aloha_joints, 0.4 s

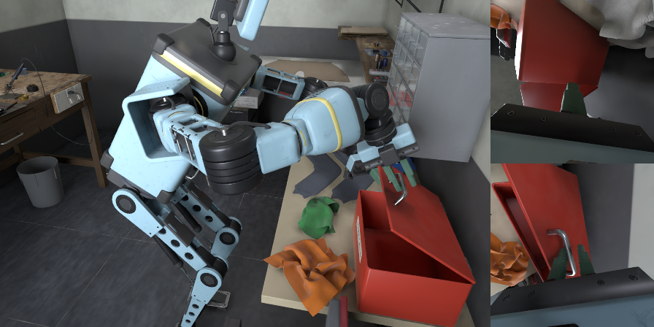R joints 135 53 -91 103 -104 76 -39, 622 -286 253, 54 1 -84, 84 0 54, 21. L joints 105 20 -93 88 8 -12 69, 628 -103 131, 52 -82 -24, 84 54 0, 0. Torso joints 340. Base. Camera 431 -1013 672, -19 85 -49, 97 22 0
[1.840, 0.353, -1.630, 1.529, 0.142, -0.216, 1.205, 0.00, 2.362, 0.932, -1.597, 1.791, -1.820, 1.325, -0.682, 0.19, 0.340, 0.000, 0.000, 0.000]

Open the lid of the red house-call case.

[1.850, 0.338, -1.560, 1.702, 0.111, -0.491, 1.253, 0.00, 2.362, 0.931, -1.597, 1.790, -1.821, 1.324, -0.683, 0.19, 0.340, 0.000, 0.000, 0.000]
